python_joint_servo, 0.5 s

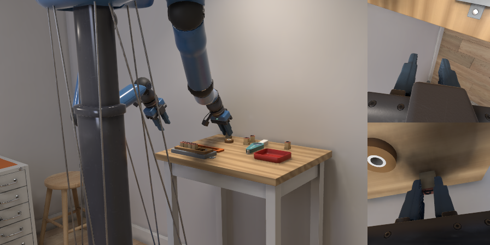R joints -32 40 42 -21 -56 42, 676 86 33, 52 -2 -85, 3 100 0, 20. L joints 2 -25 136 0 -78 -93, 388 227 105, 53 2 -85, -85 2 -53, 37. Torso joints 698. Base. Camera -938 -1135 475, 72 67 -19, 68 -74 -4
right.servo_j([-0.566, 0.694, 0.728, -0.360, -0.984, 0.726])
right.gripper.move(0.020)
left.servo_j([0.034, -0.440, 2.366, -0.004, -1.364, -1.618])
left.gripper.move(0.037)
torso.move(0.698)
base.move(0.000, 0.000, 0.000)

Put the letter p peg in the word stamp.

right.servo_j([-0.556, 0.554, 1.166, -0.259, -1.232, 0.504])
right.gripper.move(0.000)
left.servo_j([0.032, -0.440, 2.367, -0.005, -1.365, -1.616])
